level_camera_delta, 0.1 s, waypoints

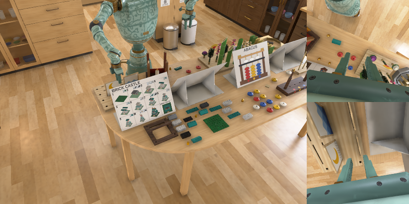R -263 981 1255, 1 100 -1, 48 -1 -88, 28. L 275 879 1843, 0 100 0, 80 0 59, 40. Base. Camera 1209, -1 69 72, 100 2 0

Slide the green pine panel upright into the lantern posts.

R493538500500499500500 L500500500500501500500 B500500500
